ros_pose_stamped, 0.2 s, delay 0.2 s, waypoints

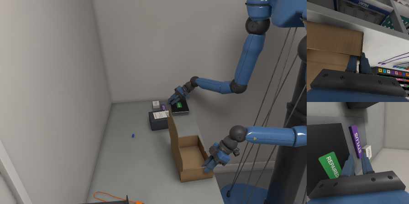R 494 -513 57, 78 -4 -63, 63 -3 78, 25. L 431 172 67, 62 3 -79, -5 100 0, 13. Base. Camera 678 952 885, -3 -87 -49, -99 8 -8
right_pose: {position: {x: 0.4944, y: -0.5133, z: 0.0571}, orientation: {x: 0.652, y: 0.624, z: 0.296, w: 0.312}}
right_gripper: {position: 0.0246}
left_pose: {position: {x: 0.4308, y: 0.1725, z: 0.0675}, orientation: {x: -0.023, y: 0.945, z: 0.010, w: 0.327}}
left_gripper: {position: 0.0128}
base: {forward: 0.0000, left: 0.0000, turn_left: 0.000}

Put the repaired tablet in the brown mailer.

right_pose: {position: {x: 0.4037, y: -0.5089, z: 0.0612}, orientation: {x: 0.597, y: 0.573, z: 0.386, w: 0.408}}
left_pose: {position: {x: 0.4306, y: 0.1734, z: 0.0583}, orientation: {x: -0.023, y: 0.946, z: 0.011, w: 0.323}}
left_gripper: {position: 0.0000}
base: {forward: -0.0003, left: 0.0001, turn_left: 0.000}
